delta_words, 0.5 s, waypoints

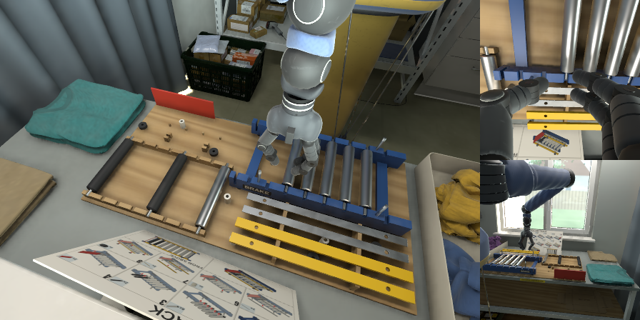R 116 493 353, 3 100 -2, 95 -4 -32, 33, tips 0 -28 177, 15 27 178, -15 27 178. Base. Camera 653, 0 81 59, 100 0 0

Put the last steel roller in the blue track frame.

R left 188 down 10 near 7 tipnear 5 tipright 17 close 1t500500500i500500500m500500500 B500500500
